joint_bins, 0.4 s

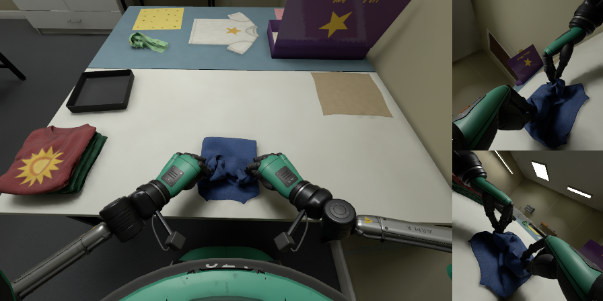R joints 32 70 -81 136 -45 -35 94, 349 -74 831, 43 32 -84, 67 50 54, 0, tips 14 50 124, 26 57 126, 2 46 124, -13 47 122, -28 49 109. L joints -17 48 -30 135 -11 -21 38, 350 58 831, 44 -33 -84, -67 50 -55, 0, tips 14 -44 124, 23 -54 127, 4 -46 123, -13 -47 121, -28 -49 110. Torso joints 259. Base. Head 0 51. Camera 121 0 1298, 54 0 -84, 0 -100 0

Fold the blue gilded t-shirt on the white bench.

129 126 130 123 128 131 130 0 128 128 128 128 128 128 128 128 128 128 128 128 128 128 128 132 128 127 124 130 130 128 1 128 128 128 128 128 128 128 128 128 128 128 128 128 128 128 128 128 128 128 128 128
